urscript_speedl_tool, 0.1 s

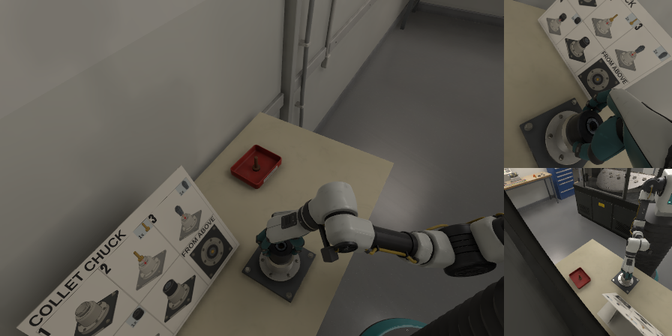R 50 718 339, 0 100 -1, -100 0 7, 51, tips 16 14 124, 25 79 125, 6 82 125, -10 43 56, -22 42 51. Base. Camera 815, -2 76 65, 100 3 0

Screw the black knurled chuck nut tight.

speedl(in_tool([0.000, 0.000, 0.000, 0.00, 0.00, 0.00]), a=5)
rq_move(159)
set_thumb([-0.020, -0.080, 0.010])
set_index([0.010, 0.039, 0.000])
set_middle([0.007, 0.038, 0.008])
set_ring([0.000, 0.000, 0.000])
set_little([0.000, 0.000, 0.000])
set_base([0.000, 0.000, 0.00])
